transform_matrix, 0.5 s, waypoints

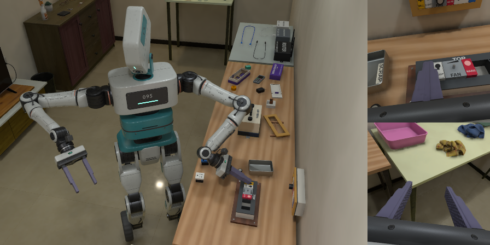R 473 -350 235, 79 29 -54, 35 -94 0, 70. L 507 393 72, 44 73 -52, 87 -50 3, 0. Base. Camera 1629 -242 1339, -78 22 -59, 28 96 -2
right matrix: 0.504 0.348 0.791 0.473 0.187 -0.938 0.293 -0.350 0.843 0.001 -0.537 0.235; gripper: 0.070
left matrix: 0.239 0.865 0.441 0.507 0.461 -0.501 0.733 0.393 0.855 0.028 -0.519 0.072; gripper: 0.000
base: 0.000 0.000 0.000

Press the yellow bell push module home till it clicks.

right matrix: 0.507 0.348 0.789 0.476 0.190 -0.938 0.291 -0.348 0.841 0.002 -0.541 0.235
left matrix: 0.347 0.809 0.474 0.497 0.478 -0.588 0.653 0.398 0.807 0.000 -0.591 0.107; gripper: 0.040
